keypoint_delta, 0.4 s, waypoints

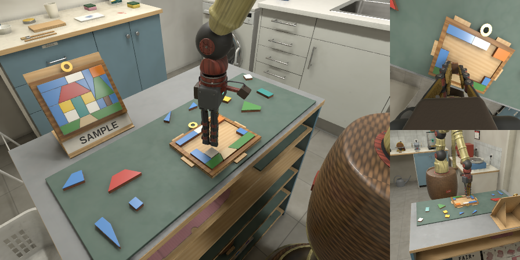R 32 470 544, -1 100 0, 36 1 93, 19. Camera 545, -2 63 77, 100 4 0

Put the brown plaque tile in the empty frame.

R572511552493501514512500492
